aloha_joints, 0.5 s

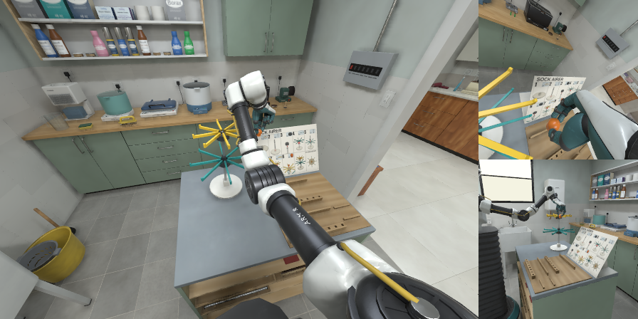R joints 68 10 64 -24 -106 38, 610 -394 376, -1 2 -100, 53 -85 -3, 18, tips 15 28 124, 24 60 126, 6 61 125, -10 42 58, -22 41 52. Torso joints 455. Base. Camera 72 -42 692, 72 -34 -60, -43 -90 0
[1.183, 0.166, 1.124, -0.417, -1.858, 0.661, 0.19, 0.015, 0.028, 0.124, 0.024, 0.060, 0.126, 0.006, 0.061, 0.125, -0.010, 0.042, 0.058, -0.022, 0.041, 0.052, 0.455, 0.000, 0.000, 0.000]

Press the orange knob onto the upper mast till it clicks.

[1.352, -0.017, 0.898, -0.455, -1.750, 0.630, 0.03, 0.016, 0.035, 0.122, 0.023, 0.056, 0.124, 0.006, 0.057, 0.123, -0.011, 0.042, 0.057, -0.021, 0.041, 0.052, 0.455, 0.000, 0.000, 0.000]
